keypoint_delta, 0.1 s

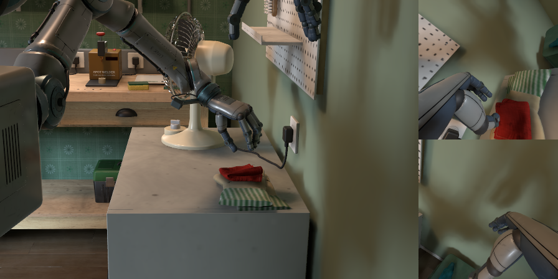R 96 76 867, 0 100 0, 100 0 4, 93, tips 15 -10 122, 21 103 119, 4 105 123, -13 105 119, -28 101 98. L 88 394 1349, 32 95 -3, -77 28 57, 36, tips 15 -22 122, 21 -73 123, 4 -73 123, -13 -74 119, -27 -75 108. Camera 501, 0 27 96, 100 -2 0

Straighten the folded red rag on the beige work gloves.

R500500500500500500500500500 L511499492495499520493505501t500500500i500500500m500500500r500500500l500500500
